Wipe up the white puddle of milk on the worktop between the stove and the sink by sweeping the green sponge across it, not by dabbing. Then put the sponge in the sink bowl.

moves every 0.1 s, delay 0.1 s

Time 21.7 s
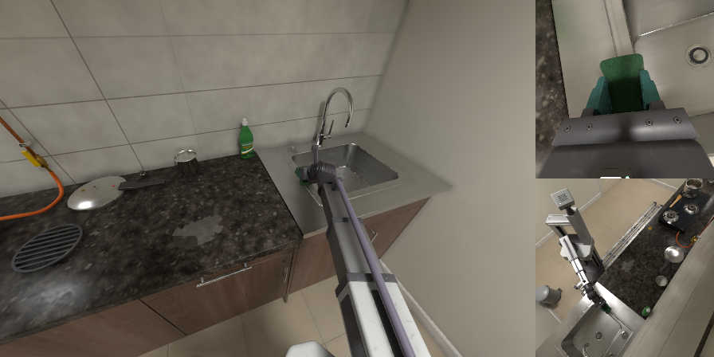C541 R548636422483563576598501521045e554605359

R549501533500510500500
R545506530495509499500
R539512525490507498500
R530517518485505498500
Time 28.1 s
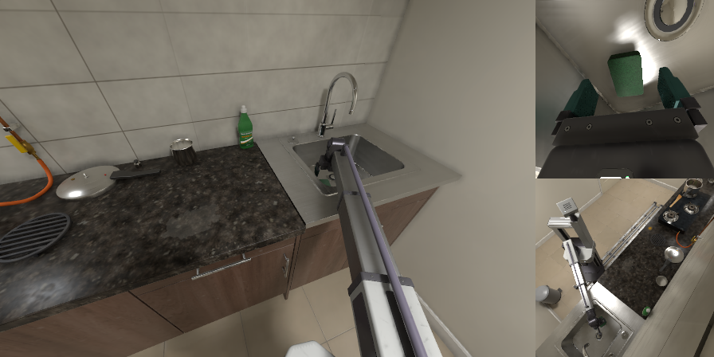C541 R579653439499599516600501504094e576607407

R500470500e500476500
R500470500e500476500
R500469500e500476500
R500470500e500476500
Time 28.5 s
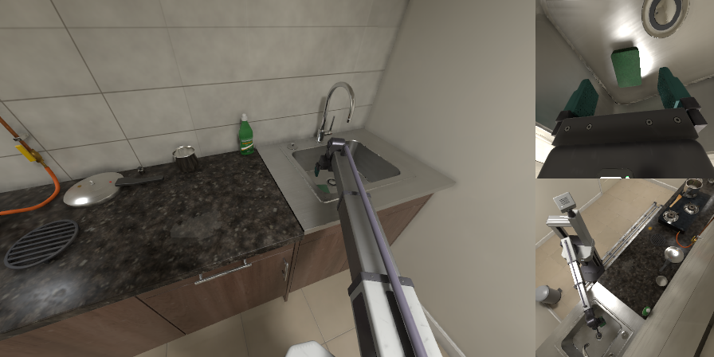C541 R579653439499599516600501504094e576607407

R500470500e500476500
R500473500e500476501
R500479500e500478502
R500488500e499487501
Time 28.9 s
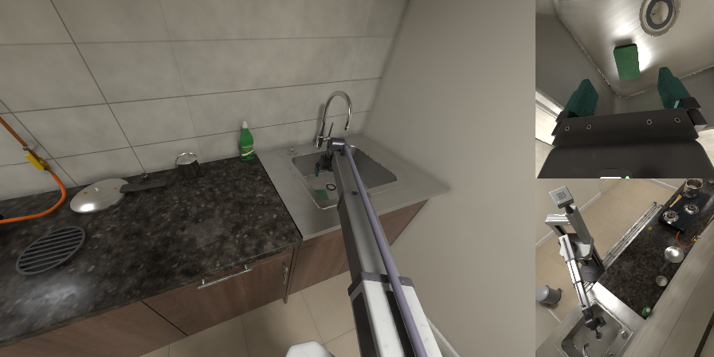C541 R579653439499599516600501504094e576605407

hold
hold
hold
hold
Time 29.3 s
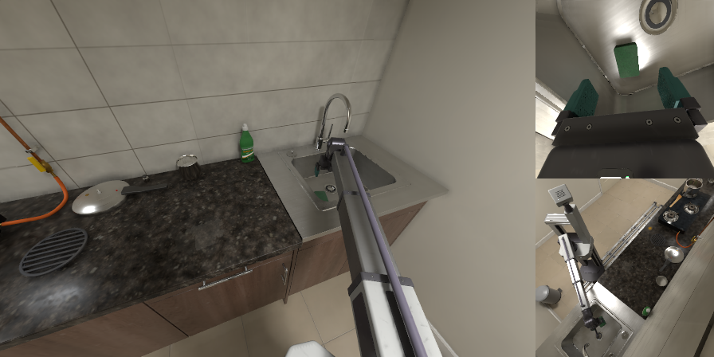C541 R579654439499599516600500504094e576605407

R500498497505500500500
R500496494510500500500
R500493490514500500500
R500492489517500500500
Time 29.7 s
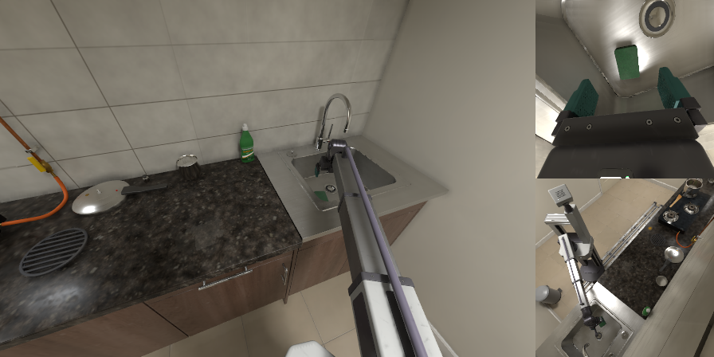C541 R579653438499597524600500504094e576605403

R501490489518500501500
R501488489518500501500
R501486489518500501500
R500485489518500501500
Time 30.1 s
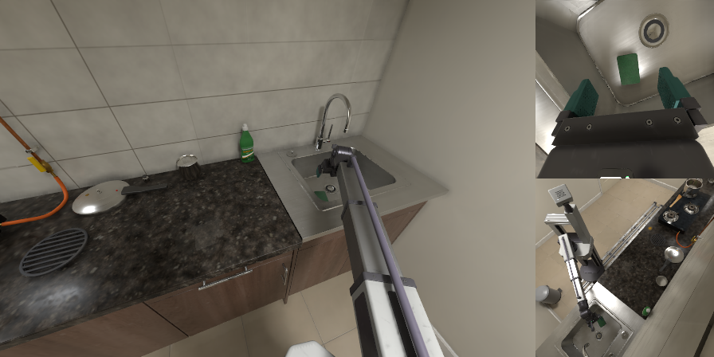C541 R579649434498589547600500504094e576605388

R501485490516500500500
R501487492513500500500
R500492495507500500500
hold
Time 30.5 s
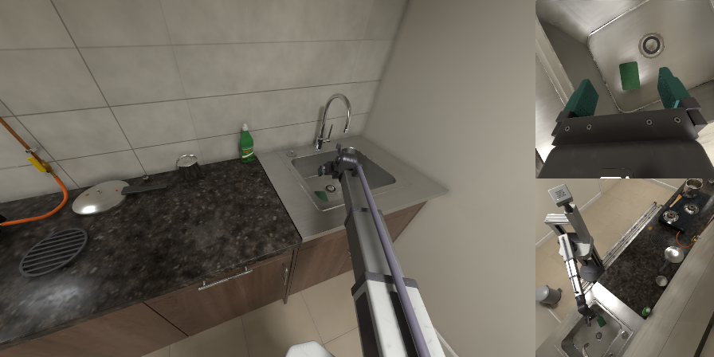C541 R580643430498578563600500504094e576605375

R500499500501500500500
hold
R500500500
hold
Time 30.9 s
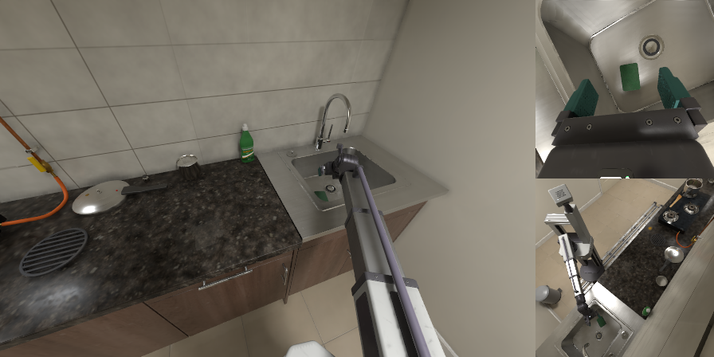C541 R580643430498576564600500504094e576605374

hold
hold
hold
hold
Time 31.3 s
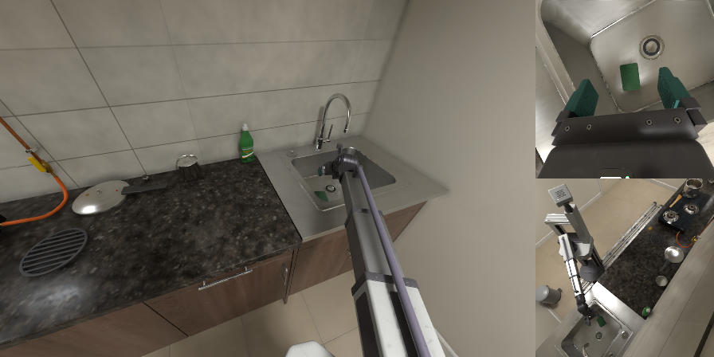C541 R580643430498577564600500504094e576605374

hold
hold
hold
hold
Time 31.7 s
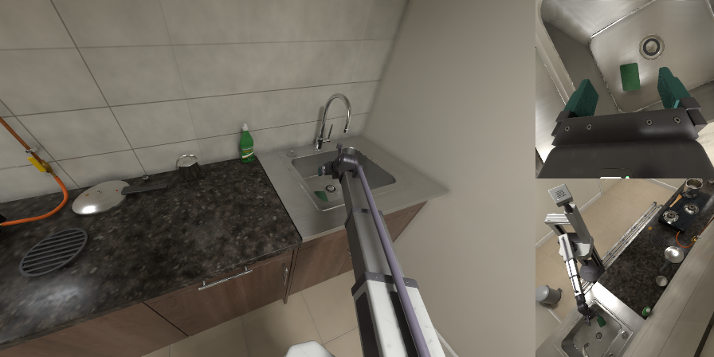C541 R580643430498577564600500504094e576605374

hold
hold
hold
hold
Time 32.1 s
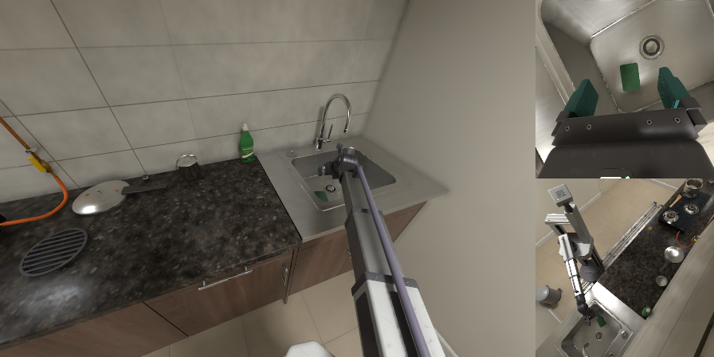C541 R580643430498577564600500504094e576605374

done
